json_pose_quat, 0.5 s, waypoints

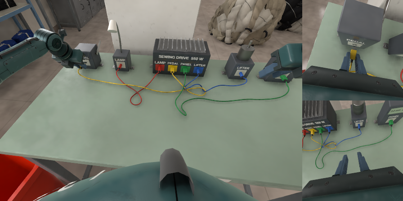R 496 -297 1006, 50 7 -86, 14 -99 0, 30. L 648 408 867, 53 0 -85, 0 -100 0, 16. Base. Head 7 48. Camera 107 10 1273, 66 8 -74, 12 -99 0
{"right": {"position": [0.496, -0.297, 1.006], "rotation": [0.017, -0.962, -0.069, -0.262], "gripper": 0.030}, "left": {"position": [0.648, 0.408, 0.867], "rotation": [0.001, 0.962, 0.002, 0.274], "gripper": 0.016}, "base": [0.000, 0.000, 0.000], "head": [0.122, 0.839]}

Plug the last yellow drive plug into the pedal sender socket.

{"left": {"position": [0.660, 0.409, 0.869], "gripper": 0.000}}
